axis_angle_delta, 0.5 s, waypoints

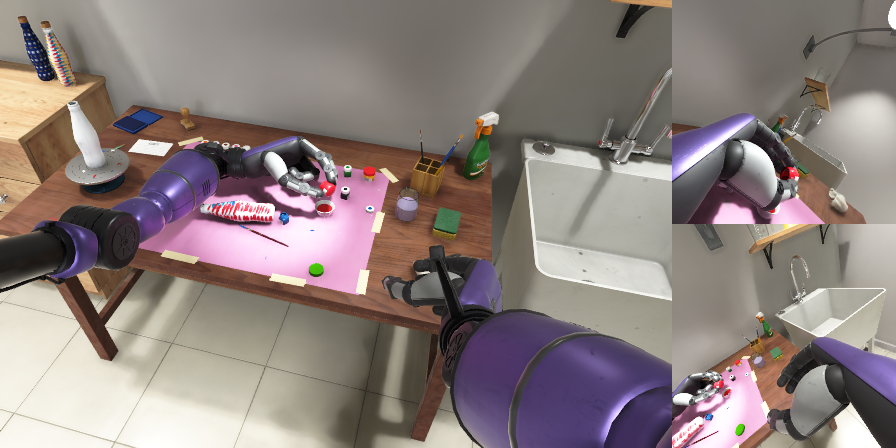R 822 207 957, -7 81 -58, 98 -4 -17, 51, tips 26 43 217, 37 121 219, 7 121 220, -22 121 213, -48 125 191. L 924 655 831, 27 -93 -25, -93 -20 -29, 24, tips 26 -55 217, 41 -104 220, 11 -107 219, -18 -75 98, -39 -73 89. Camera 378 -158 1614, 43 58 -69, 82 -57 3

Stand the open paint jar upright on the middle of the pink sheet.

right position: -0.1 0.0 0.1; rotation: 0.41 0.76 0.50 0.4; thumb: 0.0 0.0 0.0; index: 0.0 0.1 0.0; middle: 0.0 0.0 0.0; ring: 0.0 0.0 0.0; little: 0.1 0.0 -0.1
left position: 0.0 -0.4 -1.6; rotation: 0.98 0.18 0.04 12.3; gripper: 1.0; thumb: 0.1 -1.0 -0.3; index: -0.1 0.6 -0.2; middle: 0.0 0.4 -0.2; ring: -0.1 0.0 0.0; little: 0.1 0.0 0.0
